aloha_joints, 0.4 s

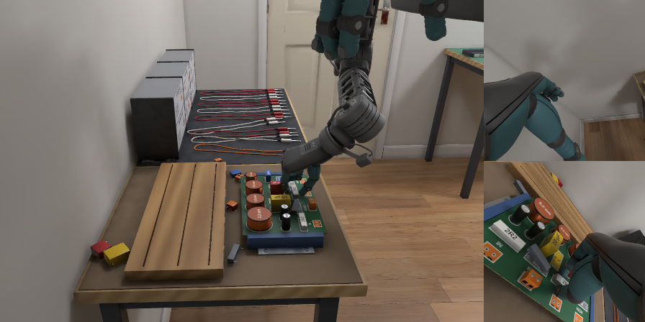R joints -17 22 -50 116 -42 -93 73, 261 -149 42, -7 -27 -96, 91 -41 5, 7, tips 15 31 124, 15 63 125, 6 44 64, -10 42 56. L joints 49 60 -30 135 58 -100 53, 449 242 459, 0 0 -100, -100 0 0, 96, tips 15 12 123, 21 -106 124, 4 -106 125, -13 -107 122. Torso joints 483. Base. Camera 702 497 514, -38 -81 -45, -90 43 -1
[0.852, 1.047, -0.516, 2.362, 1.020, -1.751, 0.931, 1.00, 0.015, 0.012, 0.123, 0.021, -0.106, 0.124, 0.004, -0.106, 0.125, -0.013, -0.107, 0.122, -0.304, 0.387, -0.876, 2.019, -0.734, -1.624, 1.266, 0.07, 0.015, 0.031, 0.124, 0.015, 0.063, 0.125, 0.006, 0.044, 0.064, -0.010, 0.042, 0.056, 0.483, 0.000, 0.000, 0.000]

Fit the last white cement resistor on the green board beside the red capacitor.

[0.853, 1.046, -0.516, 2.361, 1.020, -1.751, 0.931, 1.00, 0.015, 0.012, 0.123, 0.021, -0.106, 0.124, 0.004, -0.106, 0.125, -0.013, -0.107, 0.122, -0.299, 0.400, -0.874, 2.106, -0.725, -1.656, 1.194, 0.09, 0.015, 0.030, 0.124, 0.015, 0.062, 0.125, 0.006, 0.044, 0.066, -0.010, 0.041, 0.059, 0.483, 0.000, 0.000, 0.000]
